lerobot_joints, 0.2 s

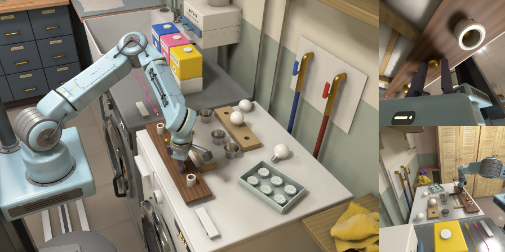R joints -20 66 -79 116 48 84 103, 456 -216 53, -1 0 -100, -61 -79 1, 29. Torso joints 523. Base. Camera 134 -1005 883, 32 72 -61, 91 -41 0
{"j1.pos": -20.4, "j2.pos": 66.4, "j3.pos": -79.5, "j4.pos": 116.2, "j5.pos": 47.8, "j6.pos": 83.9, "j7.pos": 102.7, "grip.pos": 41, "t1.pos": 522.7, "forward.pos": 0.0, "left.pos": 0.0, "turn_left.pos": 0.0}

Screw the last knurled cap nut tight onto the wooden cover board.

{"j1.pos": -18.5, "j2.pos": 61.2, "j3.pos": -73.5, "j4.pos": 114.6, "j5.pos": 46.0, "j6.pos": 76.0, "j7.pos": 80.9, "grip.pos": 41, "t1.pos": 522.7, "forward.pos": 0.0, "left.pos": 0.3, "turn_left.pos": 0.0}
